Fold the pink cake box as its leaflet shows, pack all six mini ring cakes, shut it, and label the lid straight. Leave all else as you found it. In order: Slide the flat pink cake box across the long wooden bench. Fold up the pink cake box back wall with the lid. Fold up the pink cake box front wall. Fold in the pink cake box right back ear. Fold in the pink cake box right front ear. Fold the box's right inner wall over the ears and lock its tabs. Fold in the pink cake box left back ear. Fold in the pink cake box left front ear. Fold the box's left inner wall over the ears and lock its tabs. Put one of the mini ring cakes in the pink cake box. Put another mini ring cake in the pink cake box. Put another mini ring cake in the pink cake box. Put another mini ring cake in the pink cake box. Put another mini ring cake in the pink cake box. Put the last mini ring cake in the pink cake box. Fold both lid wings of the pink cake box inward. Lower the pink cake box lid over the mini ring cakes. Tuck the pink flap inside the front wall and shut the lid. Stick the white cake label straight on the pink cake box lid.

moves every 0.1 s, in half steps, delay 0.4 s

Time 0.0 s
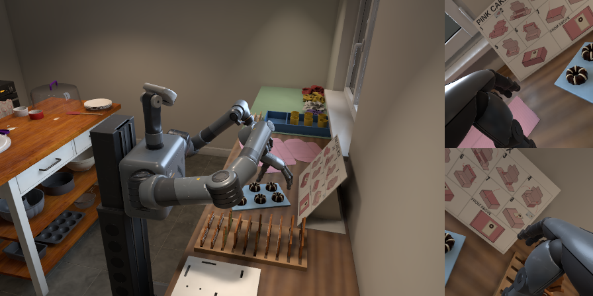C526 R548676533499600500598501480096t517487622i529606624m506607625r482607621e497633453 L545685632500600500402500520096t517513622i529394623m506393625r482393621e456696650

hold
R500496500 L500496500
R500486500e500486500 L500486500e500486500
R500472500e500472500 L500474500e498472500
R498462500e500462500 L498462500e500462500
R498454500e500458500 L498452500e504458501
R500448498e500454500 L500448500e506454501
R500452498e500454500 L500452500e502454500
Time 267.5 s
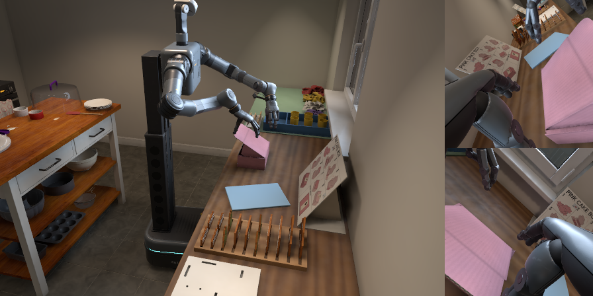C526 R531675656500600500599500484096t516488622i529603624m506606625r482606621e443620595 L572681696502599484489516598096t516513622i529394623m506393625r487460567e518628798

R512498531500504502500i500502498m500496499 L495554431515516497500
R513498534500504502500m500497500 L488560450513512497500
R514500532502504502500m500498500r500499500 L488562469509508496500
R516500532502504502500i500501499 L489562485
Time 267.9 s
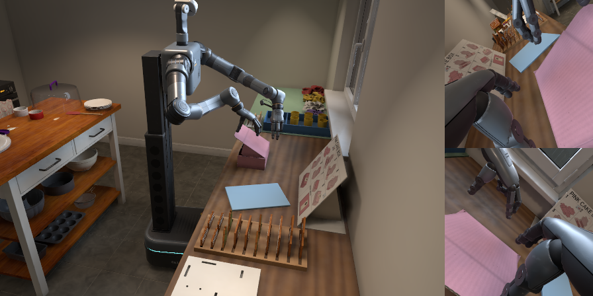C526 R535675662498600501598502480087t516494623i528594627m506600625r483599621e450629599 L575691677499600493508507599096t516513622i529394623m506393625r487460567e525627771

R516498532500504502500t500499500i500499500m500498500e537518520 L488554497
R515498534500504502500t500507502i500494501m500497500e537516520 L489540506
R512502531502504502500t500502500i500499500m500499500 L489526506
R495524521t500507500i500497500m500499500
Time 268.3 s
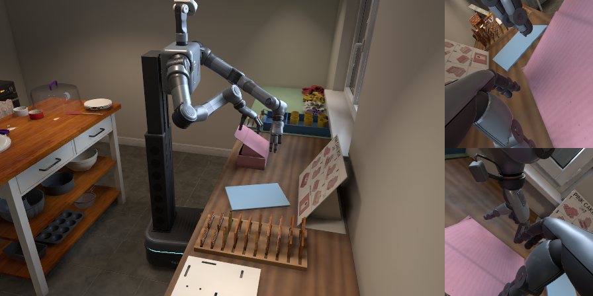C526 R537675669496600501597504477084t517497624i528597625m506597625r483597621e458635604 L571705669500600500515500599096t516513622i529394623m506393625r487460567e521628754

R477544511500502498500t500509500i500496500m500498500
R472556506499500496500t500496499i500503500m500502500
R474558505499500496500 L498500500
R476560505499500496500t500490498
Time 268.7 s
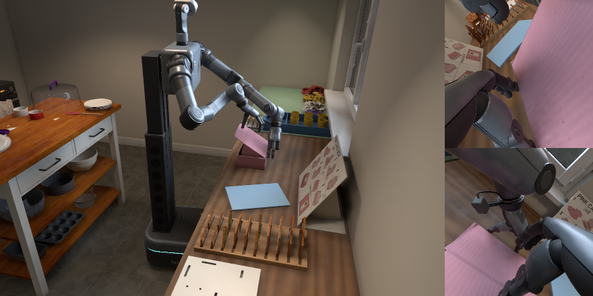C526 R540676676495600501597505475078t517500625i528594625m506595625r483597621e463638608 L569711670500600500515500599096t516513622i529394623m506393625r487460567e520630753

R478558507497500493500t500493498e475510503
R478558507497500493500t500494499e479508504 Lt501500500
R478558506498500491500t500496499e476510505
R483546502496500483500e472512506
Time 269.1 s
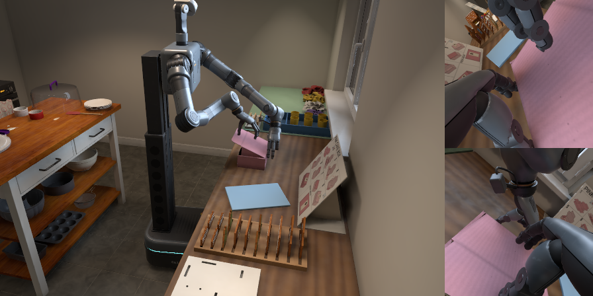C526 R534690677498600501597502474082t517499624i528596625m506597625r483597621e457642610 L569711670500600500515500599096t516513622i529394623m506393625r487460567e519630753

R487534501493500474500
R493524503491498467500t500501500
R496520501491498465500
R500520498491500465500
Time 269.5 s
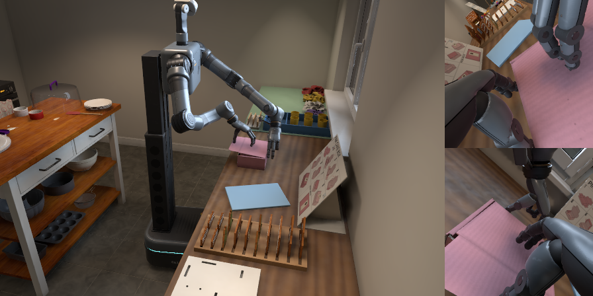C526 R530701678506600498596494474087t517494623i528597625m506597625r483597621e452644611 L569711670500600500515500599096t517513622i529394623m506393625r487460567e519630753

R505520497491500467500t501504501
R492512500t501505501
R474502505499500496500
R468492507501500504500t501503501e489496494
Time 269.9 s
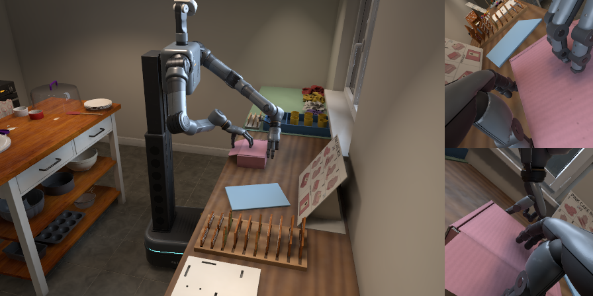C526 R529705678530595492592469476088t516492622i528597625m506597625r483597621e446647613 L569711670500600500515500599096t517513622i529394623m506393625r487460567e519630753

R470484508502500511500e494492490
R481474504503500515500
R491472502505502515500
R498480500t499499500
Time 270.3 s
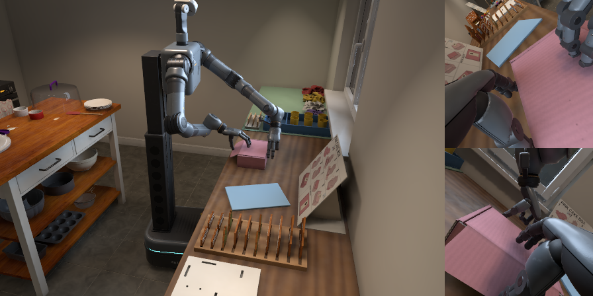C526 R525705679535593491590463477083t517498623i528597625m506597625r483597621e443647613 L569711670500600500515500599096t517513622i529394623m506393625r487460567e520631753

R502492500502500502500
L500500500
R500500500t500499500
R500500500
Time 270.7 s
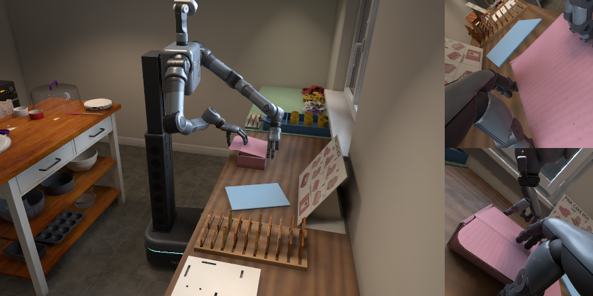C526 R522701680526596493593473475083t517498624i528597625m506597625r483597621e443646612 L569711670500600500515500599096t517513622i529394623m506393625r487460567e520630753

R511500498
R524498495498500498500
R526494495494500489500
R522490494493500476500
R522488494494500472500t500504501i500499500m500499500r500495500
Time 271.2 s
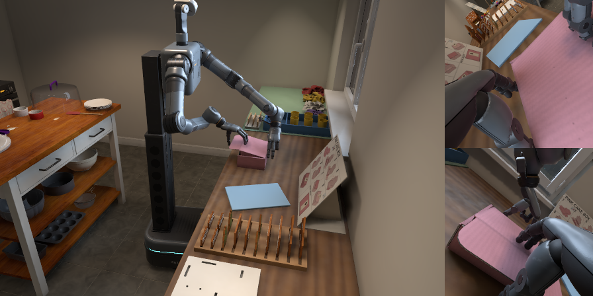C526 R522700680526596494593473475084t517496624i528597625m506597625r483597621e443646612 L569711670500600500515500599096t517513622i529394623m506393625r487460567e519630753

R528490492493500474500t501511502i500497501m500498500
R537494490t501517503i500494501m500496500e520500500
R544500487500500500500e527496498
R550504484503500515500t500500499i500501499m500502500r500504500e529496496 L494502499500502502500
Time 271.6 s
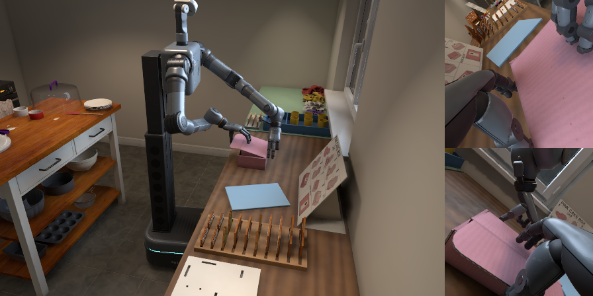C526 R528699679537592490589461477089t516492623i528597625m506597625r483597621e444646612 L570711670500600500515500599096t516513622i529394623m506393625r487460567e520630753

R556514479506502528500t500499500i500501499r500505500e535496497 L490502498t505501499
R556522479510502537500t500501500r500503501e541494499 Lt506501499
R547522484510502537500m500496501
R518514492505500515500t499506502i499492502m500493502 Lt506501500
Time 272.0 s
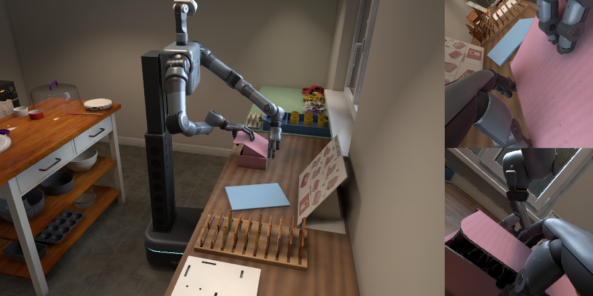C526 R534696678544589489586455478083t517497624i528597625m506596624r483594621e448646612 L571711670501600500514500599096t513512622i529394623m506393625r487460567e520630752

R490500500498500491500t499506501i499491502m500492501r500495501 Lt506502499
R468490505493500478500t500507501i499491502m500491501r500495501 Lt505502499
R457480511493500474500i499491502r500495501
R454472515498500483500t500504501m500494500r500498500 Lt499499501
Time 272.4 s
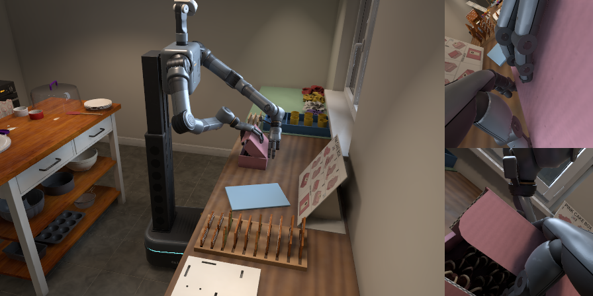C526 R543698675528596492593471476094t517492622i529603623m506603624r482602620e454645612 L570711670500600500514500599096t515515620i529394623m506393625r487460567e520630752

R454468515499500494500m500495500 Lt497497503
R454468515499500496500r500501499e481492492 Lt497496503
R452466512497500493500i500499500r500499500
R457458511496500489500t501515501i500493501m500495500r501493500
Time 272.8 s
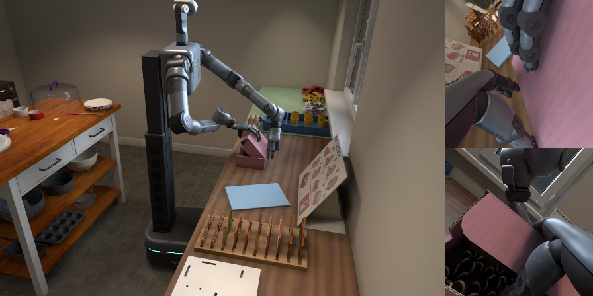C526 R538694676543589489586455477081t517498623i528596625m506596625r483596622e447646612 L569711670500600500515500599096t520517619i529394623m506393625r487460567e519630753

R467452509497500487500t502532498i499484500m500491499
R489464504499500504500t503544493i498477499m500488499
R511480496505500524500t502536490i498479497m500487498r500495500
R524492495510500531500t499480500i501510499m500498500
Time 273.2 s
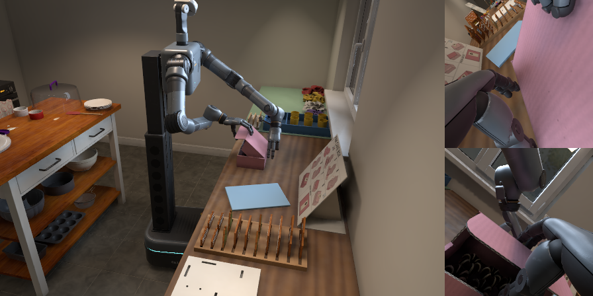C526 R528686679548587488584450478076t517500624i528593625m506593625r483596621e443644610 L569711670500600500515500599096t517513622i529394623m506393625r487460567e519630753

R526500493509500533500t499492502i500495499m500500501r501494500e529498498
R526506491509502535500t500504499i499489498m500499500r501490500
R524502493507502532500t499491501i500500499m500499501r501494500
R513502497504500519500t500488500i501506500r500497500
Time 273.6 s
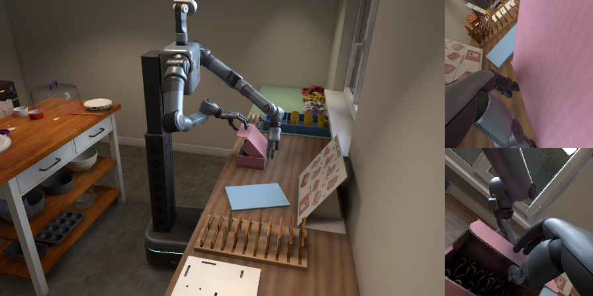C526 R526679679542590489587457477021t519538620i526573625m506579623r484588621e443644610 L569711670500600500515500599096t517513622i529394623m506393625r487460567e519630753

Rt500484501i501512501
Rt500491500i501506501
R500498500500500500500t500498500i500501500
Rt500502500
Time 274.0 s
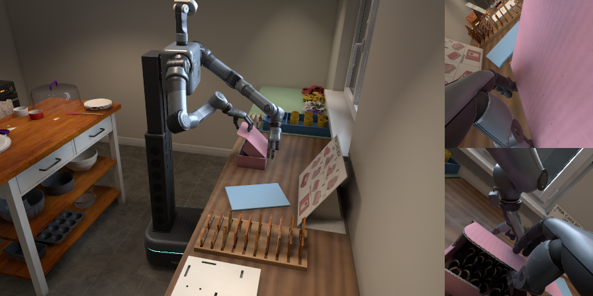C526 R531680678520598495595479475037t517523623i526573624m506579624r485579621e449644610 L569711670500600500515500599096t516513622i529394623m506393625r487460567e519630753

hold
R498502502t500496500i500505500m500506500r499506500
R495504503t500488500i501511500m500512500r499512500
R493506503500498500500t500483500i501515500m500516500r499516500
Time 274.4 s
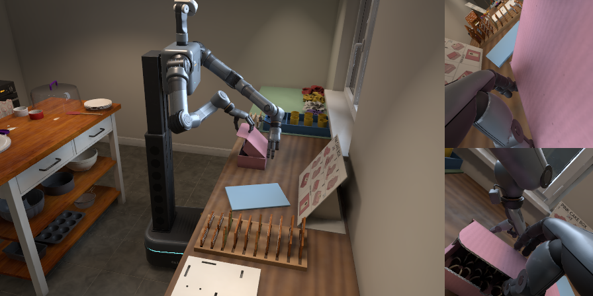C526 R531680678519598495595481475053t517511624i527581625m506580625r484580621e449644610 L569711670500600500515500599096t517513622i529394623m506393625r487460567e519630753

R491508502t500488500i501512500
R493508503
R496504501500500498500
hold
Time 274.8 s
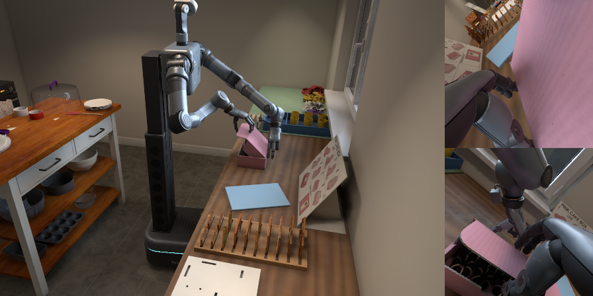C526 R530681678519598495595480476071t517502624i528590625m506590625r484590622e449644610 L569711670500600500515500599096t517513622i529394623m506393625r487460567e519630753

hold
Lt501501500
hold
hold
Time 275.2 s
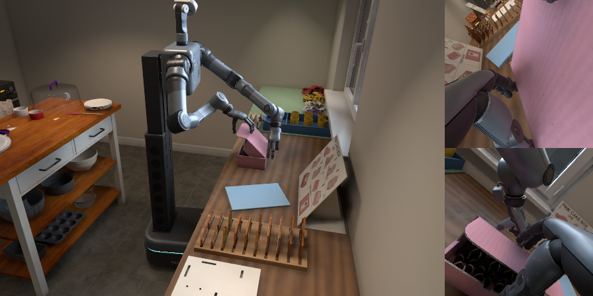C526 R529682679520598495595480476084t517496624i528597625m506596625r483596621e448644610 L569711670500600500515500599096t517513622i529394623m506393625r487460567e519630753

R506480499503500513500t500504500i500495500m500496500r500496500
R511462498507500524500
R517464496506500522500t500504500i500495500m500496500r500496500 Lt501499500
R524476495501500513500t500501500i500499500m500500499r500497500e534496501
R522492494t500508501i500495501m500498500
R515508495t500501500i500499500 Lt500499501
R507520497499500494500t500506500i500497500
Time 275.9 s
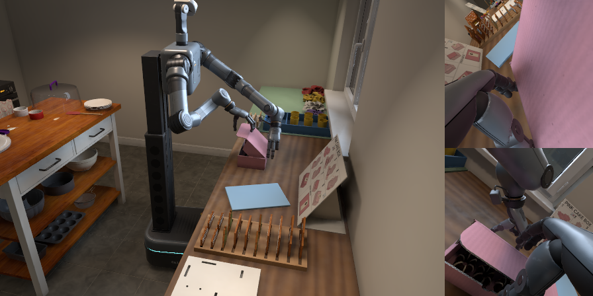C526 R530677678509600498597491476077t517500624i528593625m506593625r483593621e453644611 L569711670500600500515500599096t517514622i529394623m506393625r487460567e519630753

R500524500498500489500t500513500i500493500m500496500
R500528500498500491500t501520499i499489500m500494499r500495500
R507530497t500498500i500503500m500501500r500500499
R511534496500500500500t500491499m500503500r500501500
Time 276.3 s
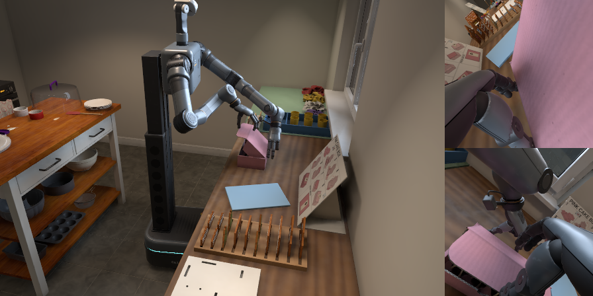C526 R535676677506600498597494476070t517504624i527590625m506591625r483591621e455644611 L569711670500600500515500599096t517513622i529394623m506393625r487460567e519630753

R515536495501500504500t500488499i501509500
R517532496t500492499i500503500
R520526494 Lt500500499
R524526493502500502500t500501500e514498501
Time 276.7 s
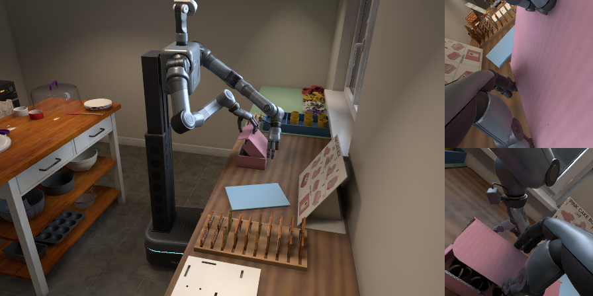C526 R535682677510599497596489476062t517509624i527586625m506589624r484589621e453645611 L569711670500600500515500599096t517512622i529394623m506393625r487460567e519630753

R528526492503500507500t500503500e522498503
R531528490503500515500t500505500e527500506 Lt501499500
R531526490504500517500t500506500e531500509 Lt501501500
R522516494504500511500t500507500 Lt501503499
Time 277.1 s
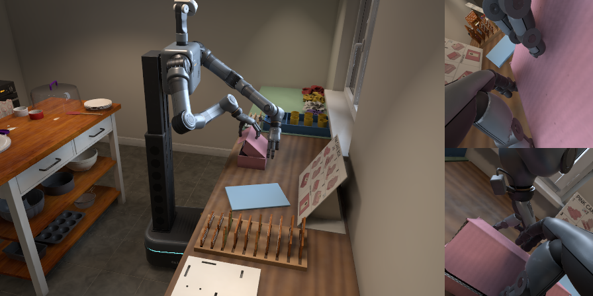C526 R539689676508600498597492476079t517496623i528591625m506591625r483591621e455645612 L569711670500600500515500599096t517513621i529394623m506393625r487460567e519630753

Rt500507501
Rt500506501
Rt500506501 Lt501502499
R500502500
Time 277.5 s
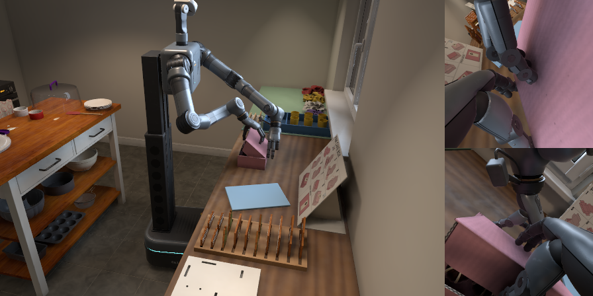C526 R545695675497600501597503476076t517499623i528591625m506591625r483591621e460645613 L569711670500600500515500599096t517514621i529394623m506393625r487460567e519630753

R498510502498500498500t500507500
R492516500497500495500t500507501
R487520501496500491500i500499499
R485522503497500487500t500507501 Li500499500
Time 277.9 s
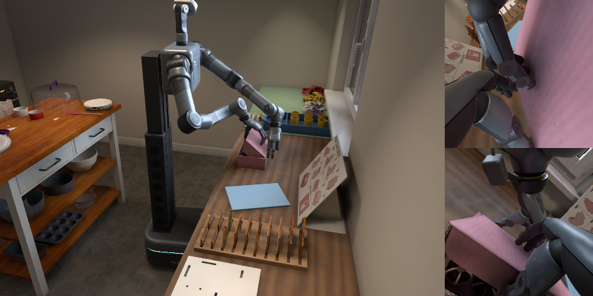C526 R545695675497600501597504476074t517500623i528591625m506591625r483591621e460645613 L569711670500600500515500599096t517516620i529394623m506393625r487460567e519630753

R483524502497500487500m500498500
R483524502496500489500t500505500r500496500
R483526502496500489500t500507500i500495501
R483526504498500489500
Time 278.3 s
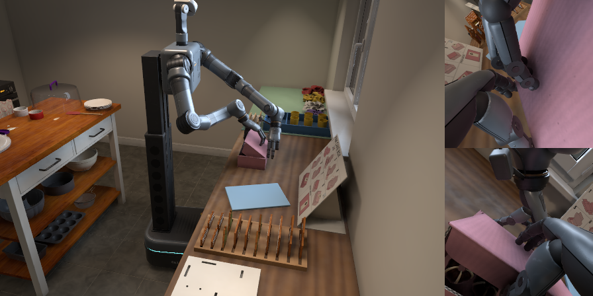C526 R544697675501600499597499475074t517502623i528592625m506593624r483591621e458646614 L569711670500600500515500599096t517516619i529394623m506393625r487460567e519630753

R485518503499500496500r500500499
R489512502
R494508501501500504500m500493501r500499500 Lt500498502i500499500
Rm500494501 Lt500497503
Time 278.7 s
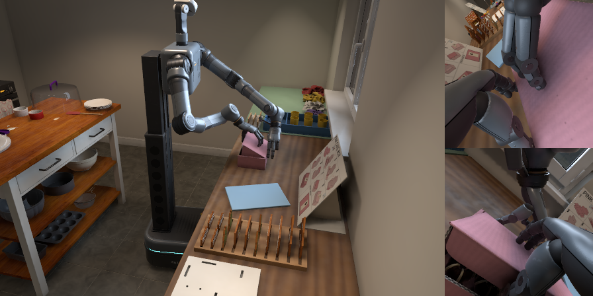C526 R542700676515599496596485476075t517503624i528594624m506595624r484590621e452648614 L569711670500600500515500599096t517517619i529394624m506393625r487460567e520630753

R494508501t500505501r500498501
R483506504503500507500 Lt499498501
R472504508504500511500 L502500500
R465500509503500513500m500493500r500499500 L508498500
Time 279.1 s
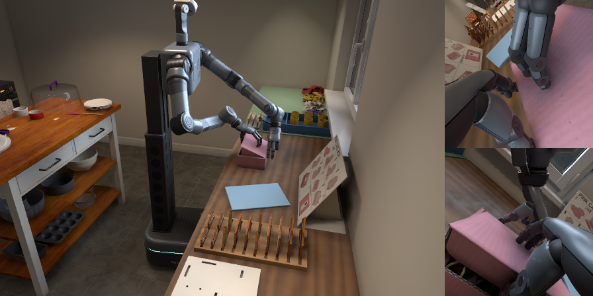C526 R541701676518598495595482476075t517504624i528595624m506596624r484590621e451648614 L569711670500600500515500599096t517515621i529394624m506393625r487460567e520630753

R461498508503500515500t501506500 L513496499500498500500
R461496508505500515500e493494492 L517494498
R461496510505500515500e493494492 L519486498
R459502511e486498497 L515452499
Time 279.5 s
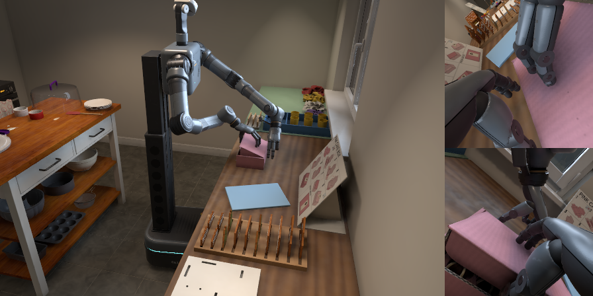C526 R537701677515599496596485476076t516503624i528595624m506597624r484590621e449648614 L570711670500600500515500599096t517513622i529394623m506393625r487460567e519630752

R459510511 L512418501500498500500t500498501i499507502m500503500e530476552
R470520508 L507410522498494500500t500493502i499512502m500508500
R485528505 L498422545496488499500t500489502i499515501m500512500
R491532502t500508500 L492450572492480500500t500487501i499511500m500511500
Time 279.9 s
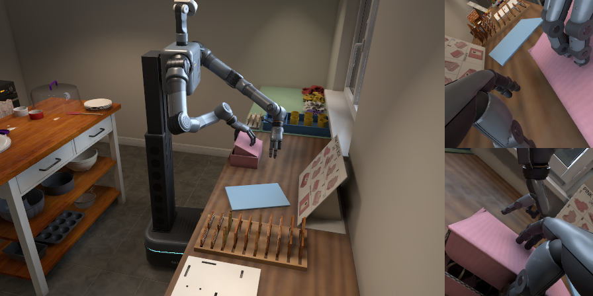C526 R530699679508600498597492476076t517503624i528594624m506596624r484590621e447647613 L573708669499600500514500599096t517512622i529394623m506393625r487460567e521627751

R494534501t500510500i499492501 L486476591489474502500i499509499m500511499
R496530501t500512500 L485486599489472502500i499510500m500511500
Rt500514501i499491501m500491502 L485486599489470502500i499511500m500512500
Rt501515501i499490501 L486488601489470502500t500498498i499512500m500512500
